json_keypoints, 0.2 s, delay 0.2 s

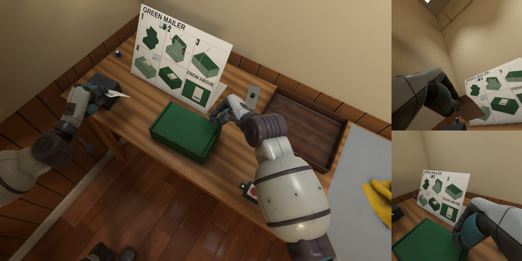R 670 -41 151, -18 52 -84, 94 34 0, 0, tips 20 47 153, 26 63 155, 9 54 88. L 517 324 180, 81 15 -56, -49 -34 -80, 0, tips 21 -50 153, 25 -67 155, 9 -55 83. Camera 264 -209 832, 42 25 -87, 55 -83 3
{"right": {"points": [691.4, -102.7, 251.7, 660.1, -44.0, 151.4, 679.0, -37.2, 151.5], "thumb": [20.5, 46.6, 153.1], "index": [26.3, 62.7, 154.5], "middle": [8.8, 54.2, 88.4]}, "left": {"points": [419.3, 305.4, 248.2, 511.7, 320.5, 172.4, 521.5, 327.3, 188.4], "thumb": [21.3, -50.5, 152.9], "index": [24.8, -67.0, 154.7], "middle": [8.8, -54.7, 83.1]}}

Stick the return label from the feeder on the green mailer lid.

{"right": {"points": [691.1, -103.2, 252.7, 660.0, -44.4, 152.3, 678.8, -37.6, 152.4], "thumb": [20.5, 52.5, 150.9], "index": [26.3, 62.8, 154.3], "middle": [8.8, 54.2, 87.4]}, "left": {"points": [451.2, 208.1, 256.2, 539.5, 225.6, 176.3, 550.2, 232.1, 191.9], "thumb": [22.3, -58.4, 149.8], "index": [25.8, -58.7, 151.5], "middle": [8.8, -56.1, 78.9]}}
